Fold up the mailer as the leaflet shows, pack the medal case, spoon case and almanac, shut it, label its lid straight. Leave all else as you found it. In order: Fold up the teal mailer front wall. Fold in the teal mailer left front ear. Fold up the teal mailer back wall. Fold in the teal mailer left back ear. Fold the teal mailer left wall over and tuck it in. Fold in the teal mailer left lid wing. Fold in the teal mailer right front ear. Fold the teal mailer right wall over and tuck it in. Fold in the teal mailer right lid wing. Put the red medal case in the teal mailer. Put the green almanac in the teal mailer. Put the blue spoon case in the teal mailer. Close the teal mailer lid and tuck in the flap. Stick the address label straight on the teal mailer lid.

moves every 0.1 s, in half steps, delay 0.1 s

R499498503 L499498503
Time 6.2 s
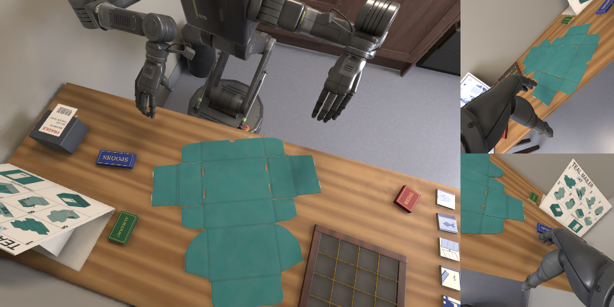C566 R445666368500600500454500411096t515488623i521606624m504606625r487607622l472604602e390630432 L569643354500600500546500589096t515512623i521394624m504394625r487393622l472396602e617647419

R499494503 L499494503
R499484504e504478505 L499484504e499498496
R501470504498500501500e506458511 L500472506498500501500e498488494
R501458504e507442514 L500460506e499474496
R499456504e509440514 L500456506e499464496
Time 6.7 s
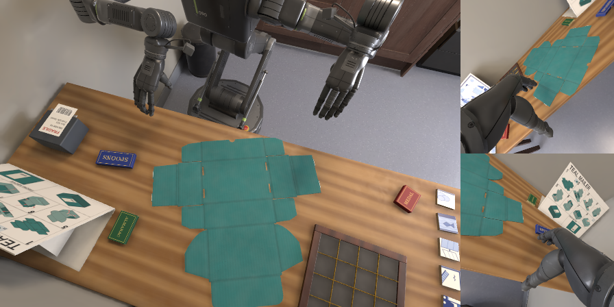C566 R446662369500600499454499411096t515488623i521606624m504606625r487607622l472604602e390626433 L570639355500600500546501589096t515512623i521394624m504394625r487393622l472396602e616646418

R499446503e510436516 L499444503e500456494
R499442503e510434516 L498440501e500450494
R499450503e509442514 L498448501e501454497
R498454501e509448512 L499454503e501458502
R499458503e509450512 L499456503e501458504
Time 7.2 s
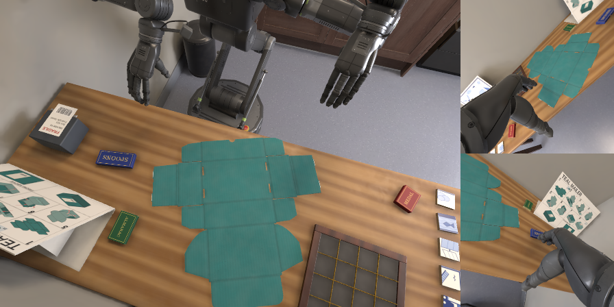C566 R446648369500600499454499411096t515488623i521606624m504606625r487607622l472604602e392610437 L570626355500600500546500589096t515512623i521394624m504394625r487393622l472396602e616634417

R499456503e509446512 L498454501e502454506
R499452503e508444510 L498450501e501452504
R498450501e510444509 L498450501e501452504
R498454501e509446507 L498452501e501454504
R496456501e507450508 L498456501e501456504
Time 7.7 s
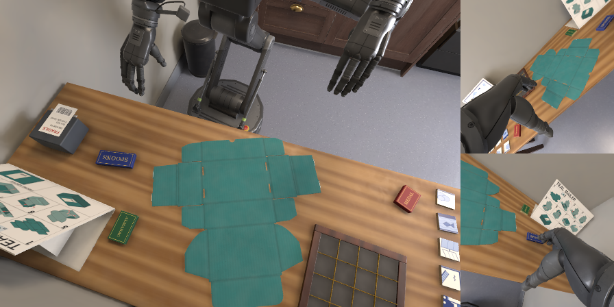C566 R446636369500600500454499411096t515488623i521606624m504606625r487607622l472604602e394596440 L570614355500600500546501589096t515512623i521394624m504394625r487393622l472396602e616622417

R498454501e507448506 L498452501e501454502
R498454501e507448506 L496452501e501454502
R498454501e508448504 L497454503e501456502
R498456501e506450504 L499454503e500458500
R498460501e505456502 L498458501e499462498
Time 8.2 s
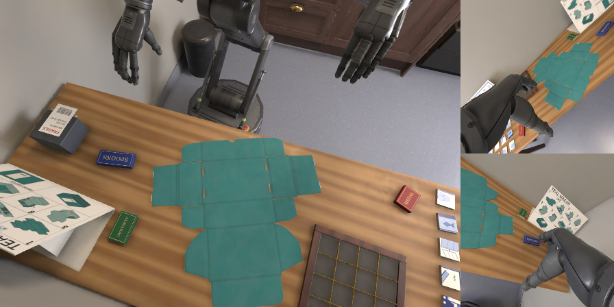C566 R446625369500600500454499411096t515488623i521606624m504606625r487607622l472604602e396582442 L570602355500600500546500589096t515512623i521394624m504394625r487393622l472396602e617609418

R499462503e505460502 L498462501e497466497
R499462503e504460501 L498462501e497468497
R498462501e504456501 L498462501e497468497
R496466501e503458501 L497464503e497470497
R497476503e502466499 L497474503e494482496
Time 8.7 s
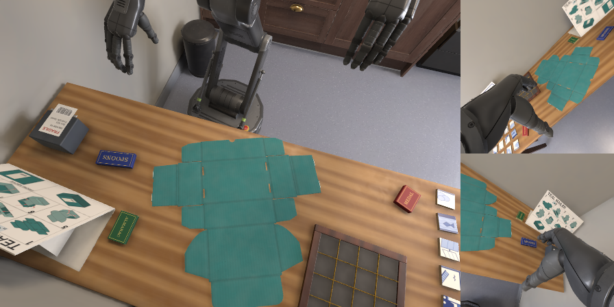C566 R446615368500600500454499411096t515488623i521606624m504606625r487607622l472604602e396571443 L570592354500600500546500589096t515512623i521394624m504394625r487393622l472396602e616600417

R499486503e502480499 Le493494494
L498494501
R499498503502500499500 L499498503502500499500
hold
hold
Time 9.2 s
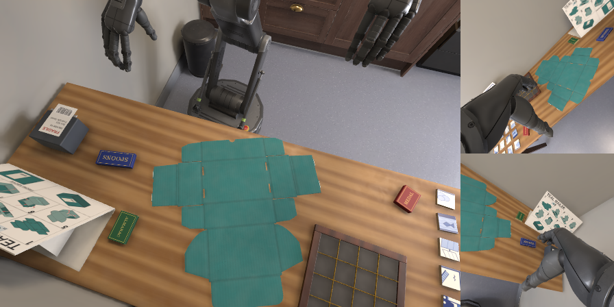C566 R445613368500600500454500411096t515488623i521606624m504606625r487607622l472604602e397566443 L569590354500600500546500589096t515512623i521394624m504394625r487393622l472396602e615597417

hold
hold
B503506502
B507515506
B512525511
B515533515
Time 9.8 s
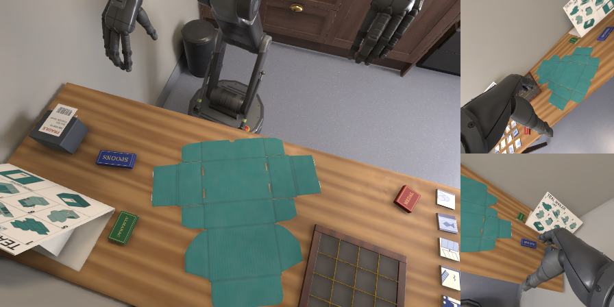C566 R447613367500600500455500411096t515488623i521606624m504606625r487607622l472604602e399566440 L571589354500600500546500589096t515512623i521394624m504394625r487393622l472396602e618597415

L507504491 B519541518
R504500494500500500500 B522547521
B524551523
B524554524
B524555524
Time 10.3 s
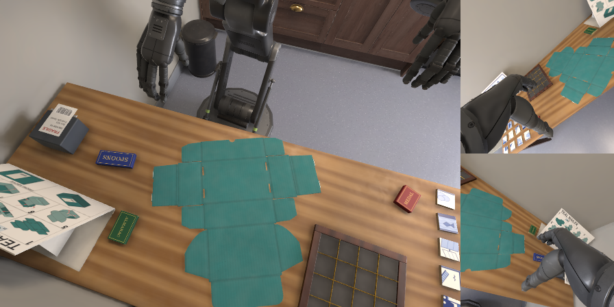C566 R472613343500600500461500408096t515488623i521606624m504606625r487607622l472604602e418566414 L597590339500600500539500592096t515512623i521394624m504394625r487393622l472396602e638597404

B524553523
B523550521
B521546520
B518539517
B514531514
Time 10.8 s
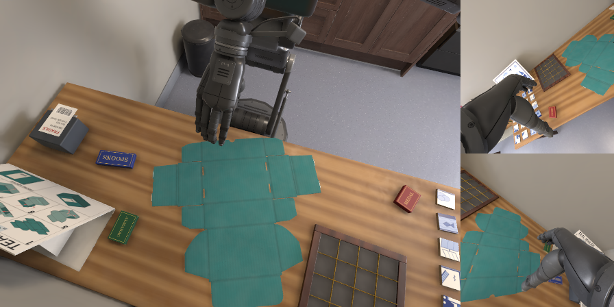C566 R504613317500600500469500405096t515488623i521606624m504606625r487607622l472604602e443566384 L629591323500600501531500595096t515512623i521394624m504394625r487393622l472396602e663597393

B511523510
B506513506
hold
hold
hold
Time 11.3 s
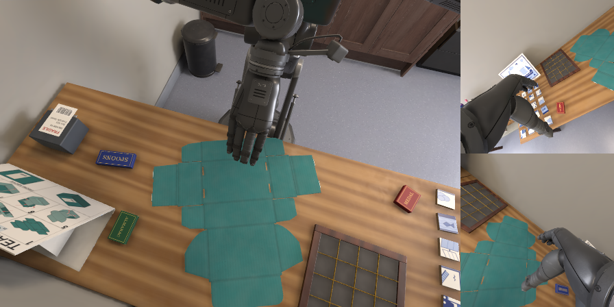C566 R516613309500600500472500404096t515488623i521606624m504606625r487607622l472604602e453566374 L641590319500600500528500596096t515512623i521394624m504394625r487393622l472396602e674597389

R501498502
hold
hold
hold
hold
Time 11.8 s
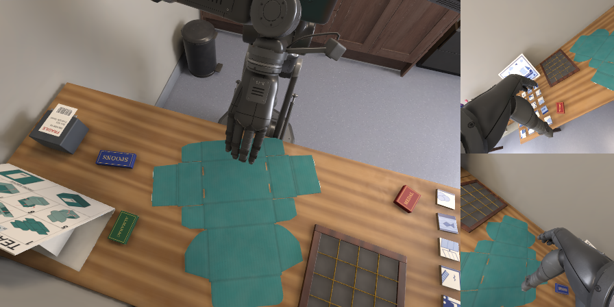C566 R516613309500600500472500404096t515488623i521606624m504606625r487607622l472604602e453566373 L640590319500600500528500596096t515512623i521394624m504394625r487393622l472396602e673597390

hold
R497498503 L497496503
L498502501
L499508496501498502500
L497516492503494503500
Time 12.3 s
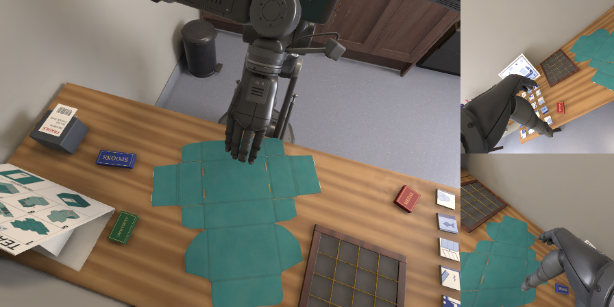C566 R516613309500600500472500404096t515488623i521606624m504606625r487607622l472604602e453566374 L640590319500600500528500596096t515512623i521394624m504394625r487393622l472396602e673597389

L496522489505492502500e496512495
L493530486506492504500e492520490
L487536481506490504500e492522490
L485546478506488504500e493520494
L483554476508488505500e493522494
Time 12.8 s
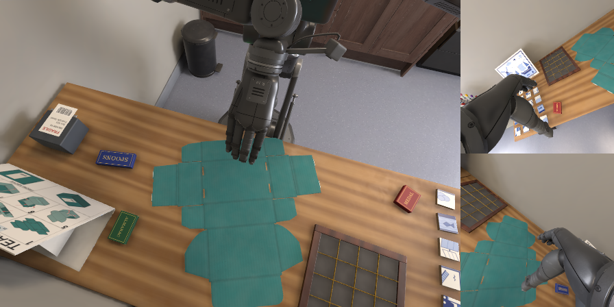C566 R516613309500600500472500404096t515488623i521606624m504606625r487607622l472604602e453566373 L639598316496600505522496598096t515512623i521394624m504394625r487393622l472396602e672600388

L480560473508488505500e490526491
L473564472508488505500e486530486
L466572470508488505500e483534483
L458576473508488504500e480534482
L452578473508488504500e480534480
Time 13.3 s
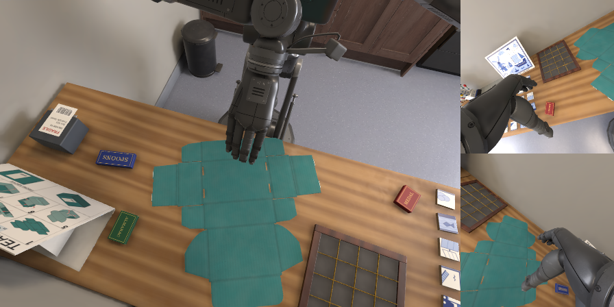C566 R516613309500600500472500404096t515488623i521606624m504606625r487607622l472604602e453566373 L633615308491599512511489599096t515512623i521394624m504394625r487393622l472396602e669606385

L444580474507488502500e477532477
L438584476507490502500e476530475
L432580478506494500500e473528472
L425582483506496498500e470530470
L421576486e470524470
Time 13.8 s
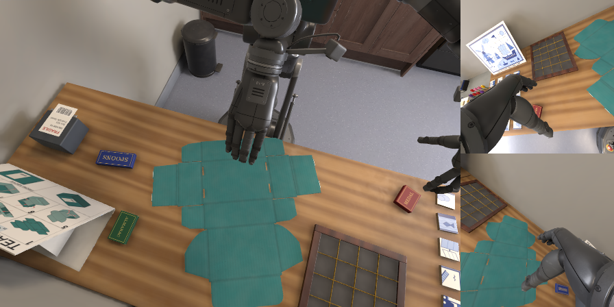C566 R516613309500600500472500404096t515488623i521606624m504606625r487607622l472604602e453566373 L618636301488597519503481598096t515512623i521394624m504394625r487393622l472396602e663614378

L417574490501498497500e470522470
L417570494501500497500e469518469
L416566499499502496500e469514469
L415560501496504495500e469512469
L419556504496506495500e469510469
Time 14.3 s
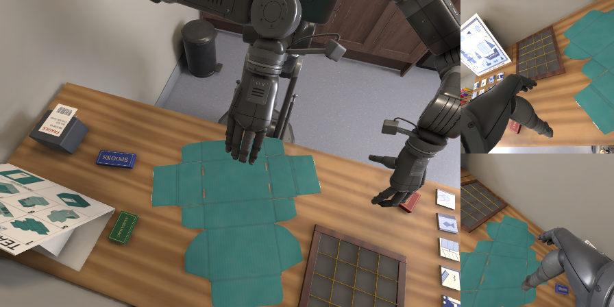C566 R516613309500600500472500404096t515488623i521606624m504606625r487607622l472604602e453566373 L597656298491597521502479598096t515512623i521394624m504394625r487393622l472396602e655620370

L422550509494508496500e470506470
L428544512494508496500e471504472
L432540512494508496500e471502472
L439536514494508496500e473500474
L447530513492508496500e477498477
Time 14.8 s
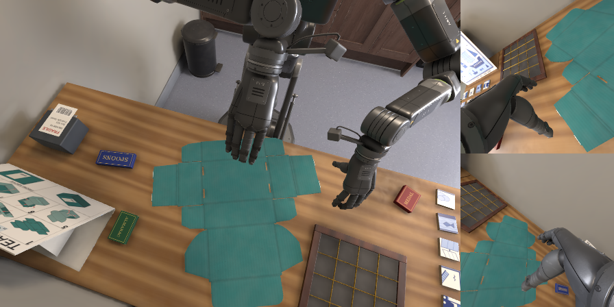C566 R516613309500600500472500404096t515488623i521606624m504606625r487607622l472604602e453566373 L578669300496598517507483598096t515512623i521394624m504394625r487393622l472396602e646621362

L454524513492508496500e480498480
L462520512495508498500e481498483
L468518512497506497500e484498485
L476512511497504497500e487496488
L482510509497504499500e491498493
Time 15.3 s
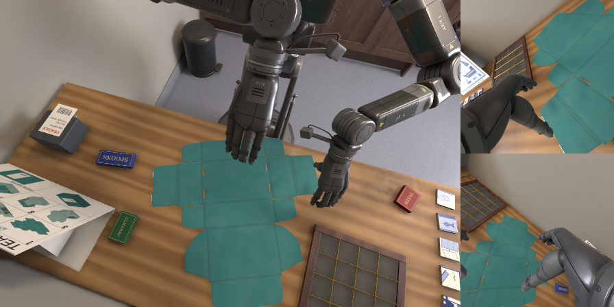C566 R516613309500600500472500404096t515488623i521606624m504606625r487607622l472604602e454566373 L567677302500599512513488598096t515512623i521394624m504394625r487393622l472396602e641621357

L488504507497504499500e494498496
L493502505
hold
hold
hold
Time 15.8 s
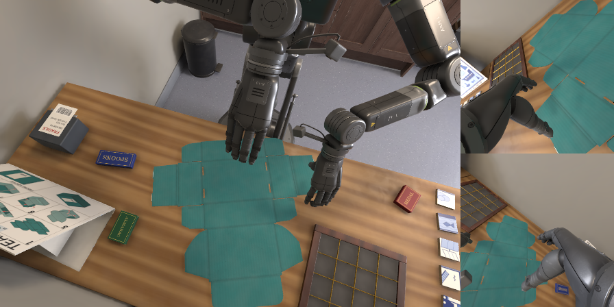C566 R516613309500600500472500404096t515488623i521606624m504606625r487607622l472604602e454566373 L564678303502599511516489598096t515512623i521394624m504394625r487393622l472396602e639621356

hold
hold
L499496504
hold
hold
L499496503
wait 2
R499498504
R502500506501500496500
R509504507505502490500
R517510511508504482500e496506501
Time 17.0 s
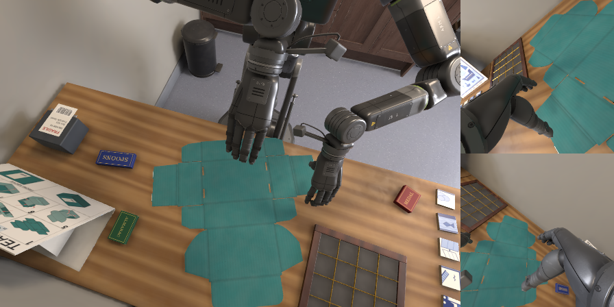C566 R516613309501600500472501404096t515488623i521606624m504606625r487607622l472604602e453566373 L564678303502599511516489598096t515512623i521394624m504394625r487393622l472396602e640620356

R525514516510504475500e494506502
R531516521514506467500e492514501
R541516524519510459500e490518502
R548514527523514451500e488520502
R553508529527518445500e488524502
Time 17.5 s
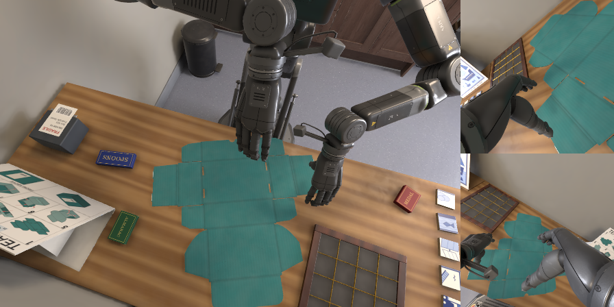C566 R525617314526596511469519407096t515488623i521606624m504606625r487607622l472604602e452569374 L565678303502599511515489598096t515512623i521394624m504394625r487393622l472396602e640621356

R558498530531522440500e483522506
R560490529535526434500e481530507
R561476527542532427500e481532507
R556460520547536423500e478530510
R546448511552542421500e480534509
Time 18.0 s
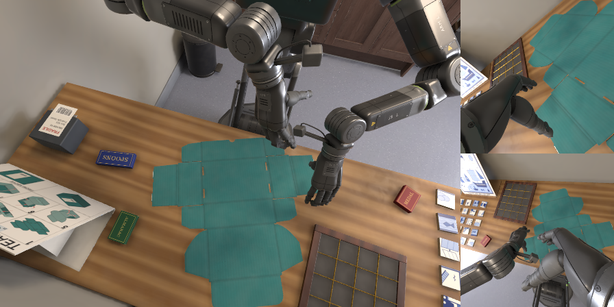C566 R542615321576561523474561425096t515488623i521606624m504606625r487607622l472604602e448576375 L565678303502599511516489598096t515512623i521394624m504394625r487393622l472396602e640620356

R535436498560546419500e478538510
R521426482565550416500e481536511
R502428465573552414500e480542514
R479424448577554412500e478538516
R454438434583556412500e477540519
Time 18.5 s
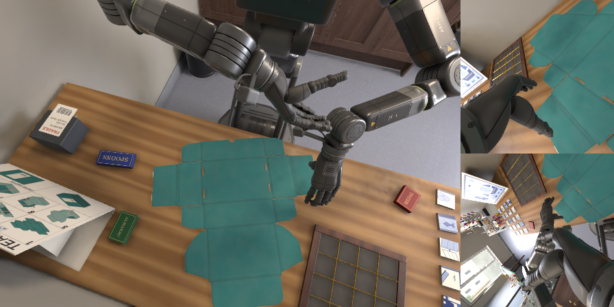C566 R552596317599485496513596476096t515488623i521606624m504606625r487607622l472604602e442584378 L564678304502599511516489598096t515512623i521394624m504394625r487393622l472396602e640621356

R433452422587558413500e478544521
R414474416589556412500e477540523
R396498414592556413500e480540522
R382526417592556415500e481542524
R376550428592554415500
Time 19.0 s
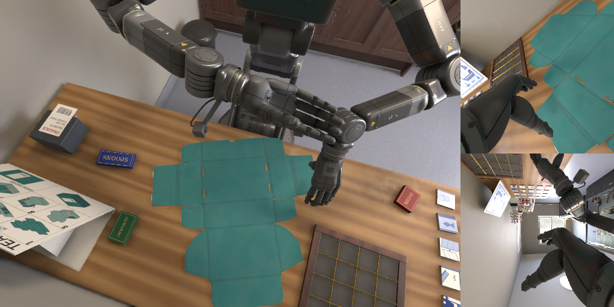C566 R531585293548455425580557517096t515488623i521606624m504606625r487607622l472604602e437594383 L564678303502599511516489598096t515512623i521394624m504394625r487393622l472396602e640621356

R374576442591554416500
R379596459589554418500e482536528
R383612477588556421500e484536527
R392622495585556424500
R400622511581556430500
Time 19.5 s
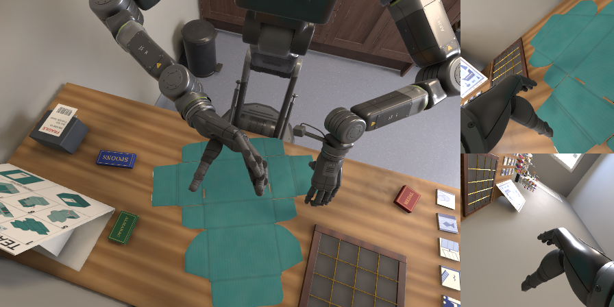C566 R497609278489520403597480485096t515488623i521606624m504606625r487607622l472604602e432603390 L564678303502599511516489598096t515512623i521394624m504394625r487393622l472396602e640621356

R408620527577558438500
R416610539572556446500
R432594546565552455500
R444578550559546464500
R457566552553540470500e499512509
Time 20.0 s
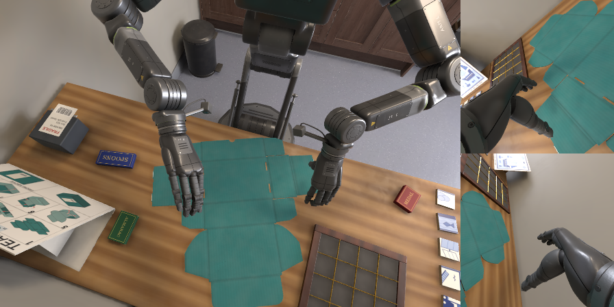C566 R474641286479583449556467424096t515488623i521606624m504606625r487607622l472604602e429608396 L564678303502599511516489598096t515512623i521394624m504394625r487393622l472396602e640621356

R466554553546536475500e501516508
R474546552541530479500
R481534547536524483500
R485528542531520486500
R492518535526516489500
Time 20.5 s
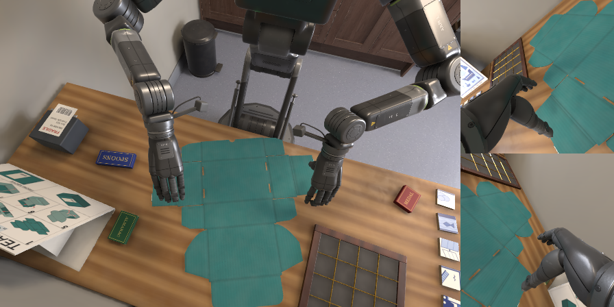C566 R466657301491599492524494403096t515488623i521606624m504606625r487607622l472604602e428611398 L564678303502599511516489598096t515512623i521394624m504394625r487393622l472396602e640621356

R495512527518512491500
R496506518511508494500
R497502510506504498500
hold
hold
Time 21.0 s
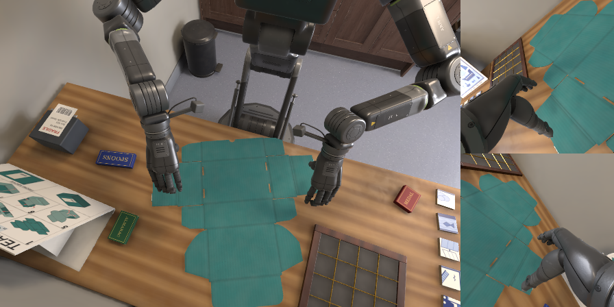C566 R465660308498600507515507401096t515488623i521606624m504606625r487607622l472604602e427611399 L564678304502599511516489598096t515512623i521394624m504394625r487393622l472396602e640621356

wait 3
R501496502
R501496504
R501496504
hold
hold
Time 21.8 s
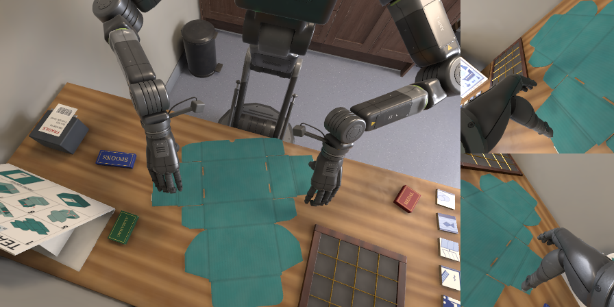C566 R465660308498600507515508401096t515488623i521606624m504606625r487607622l472604602e428611399 L564678304502599511516489598096t515512623i521394624m504394625r487393622l472396602e640621356

R497502499t500501500i500499500m500499500r500499500 L499498503t500499500i500501500m500501500r500501500l500501500
R494506496500498500500t500502501i500498501m500497500r500497500l500498501 L498500501498500501500t500498501i500502501m500502500r500502500l500501501
R490514491500496500500t500507502i500495501m500496500 L498502501t500493502i500504501m500504500r500502500
R486520486500494500500t500504501i500496501m500498500r500498500 L499504503t500498501i500502501r500503500l500502502
R484524480500492500500t500504501r500497500l500498501 L499504503l500502501
R484526478502490499500t500502500i500498500m500497500l500501500 L501504502t500498500i500503500m500503500r500502500l500501500
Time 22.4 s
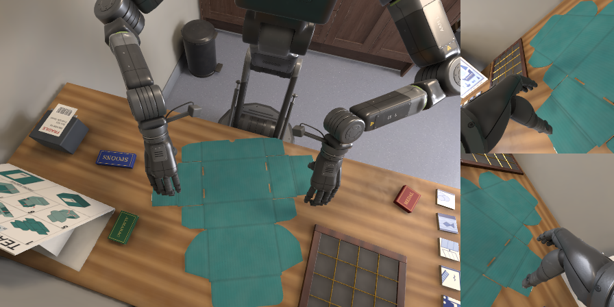C566 R463663305498600508517508402094t515493625i521601625m504603625r488604622l472602603e429612398 L564679303502599510516490598095t515507624i521398625m504397625r488396622l472397603e640621356

R482528479502490499500t500502500m500499500r500496500l500497502 L501506502t500496501i500503501m500501500r500503500l500501501
R480528480500492500500t500510501i500495501m500497500r500495500l500495503 L501508502t500488502i500506501m500503500r500505500l500502501
R482528479500492500500t500502500i500497500m500495500l500499500 L499508503t500498500i500503500m500504500
R482528479500492500500t500502499i500496499m500495500r500495500l500498501 L501508502t500494501i500503500m500503500r500504500l500502501
R482528481501492502500t500500499i500498499m500495500 L501508502t500505499i500497499m500502500r500502500l500499500
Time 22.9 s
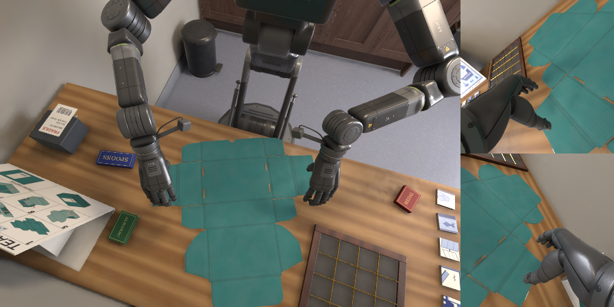C566 R458671299498600509525509404082t515500625i521596626m504599625r488597622l472598606e433614394 L564681303502599510516490598082t515500626i521404626m504401625r488402622l472402606e639622356

R482528481501492502500t500505500i500498500m500498500r500495500l501496502 L501508502t500500499i500502499m500505500r500505500l500502501
R486526484500494500500t500518500i500491501m500493500r500497500l501495502 L501508502t500501498m500505500l500504502
R490526489500496500500t500504500i500495500m500495500r500496500l500498501 L501508502t500497499i500504500m500505500r500505500l500504502
R493526494500496500500m500495500l500497501 L499508503t500497500i500505500m500504500r500504500l500504502
R497524497t500501500i500499500m500498500r500495500l500494502 L499508503t500494500i500505500m500505500r500505500l500504502
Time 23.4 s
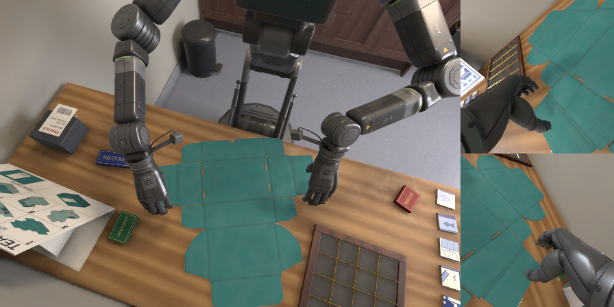C566 R454678294497599510531510406063t515511625i521587626m504591625r488591622l472594607e440615388 L564684303502599510516490598078t515500624i521406625m504408625r488408622l472406608e639623357

R497524499t499500500i500498500m500498500r500498500l500499500 L499508503i500504500m500505500l500504501
R498524501t500502500r500495500l500497501 L501508502t500496500i500505500m500505500r500505500l500505501
R501524502t501513499i500492500m500495500l500496501 L501508502t500495500i500505500m500504500l500503500
R501522502t500502500i500497500l500495501 L501510502t500495500i500502500m500501500r500503500l500502500
R499522503t500504500i500496500l500497500 L498512501t500484499i500507500m500504500
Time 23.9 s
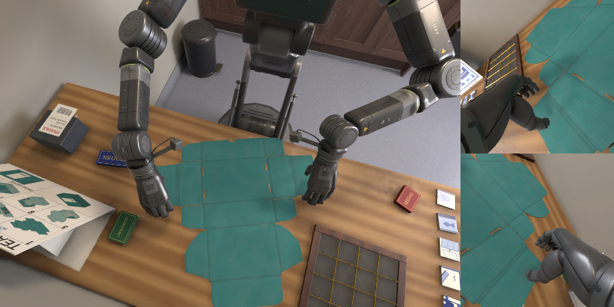C566 R454685293497599510532510406058t515512625i521584625m504587625r488585622l472589609e444618387 L564686303502599510516490598063t515493624i521415625m504415625r488415621l472414609e639624357

R499520503t499495500i500501500m500498500 L499516503t500499500i500501500m500501500
R501518502 L499518503t500491500i500506500m500504500
R501516502 L501518502t500506500i500499500m500499500
R499514503 L501514502m500499500
R501510502 L501510502i500497500
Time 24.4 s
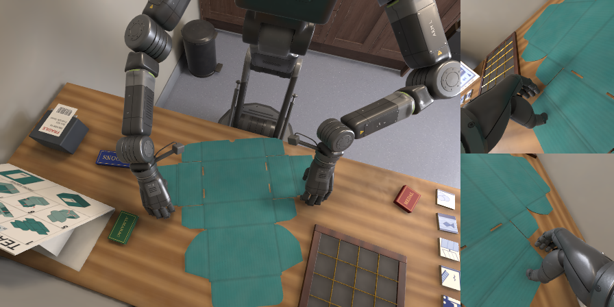C566 R454691293497599510532510406056t515512624i521582626m504583625r488584622l472586609e447620386 L564691303502599510516490598049t515483624i521420626m504418625r488416622l472414609e638626358

hold
Ri500502500m500501500 Li500497500
Li500496500
R499508504i500503500
Li501495500
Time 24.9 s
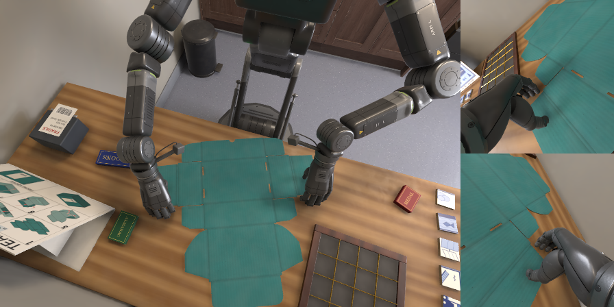C566 R454691293497600509532509406055t515511624i521581625m504582625r488584622l472586609e448620385 L564692303501600509516491598055t515489624i521420625m504418625r488416622l472414609e637626358

R499506509 L501504504i501494500
R502504516503502501500m500502501 L500502506502502499500
R504502528503504501500i501503501 L502500510502504499500m499498500
R506502545503506501500 L503500514502504499500i500496501m499499501
R507504559503508501500i501500500m500499500e446504552 L505500519502506499500
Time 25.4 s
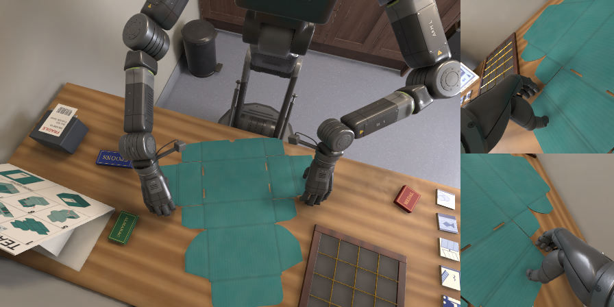C566 R454691296497600509530509405059t515511624i521586626m504585626r488584622l472586609e444621388 L564692304501600509517491598059t515489624i521415625m504416625r488416622l472414609e638626358

R511504571502510499500i500498500 L504502524502508499500
R511504577502512499500i500496500m500498500 L506502528502510499500i500502500
R512504579504512499500 L507502531502510499500i500504500m501501500
R511504577504510501500i500495500 L510502533502512499500i500504500
R513504576504510501500i500495500 L509502535502514499500i500504500m501502500e522486507
